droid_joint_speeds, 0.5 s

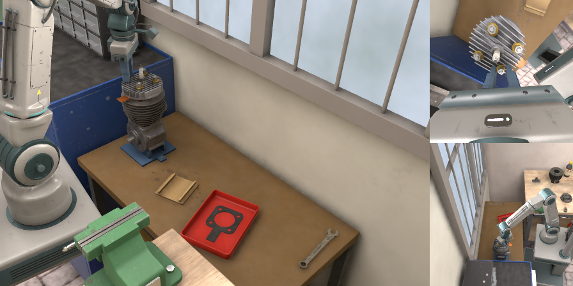R joints -11 12 25 112 -5 58 80, 416 229 277, 0 1 -100, -67 -74 0, 22. Torso joints 501. Base. Camera -38 -881 943, 45 65 -61, 83 -56 2

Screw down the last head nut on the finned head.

[0.00, 0.00, 0.00, 0.01, 0.00, -0.01, -0.05, 1.00, 0.000, 0.000, 0.000, 0.000]
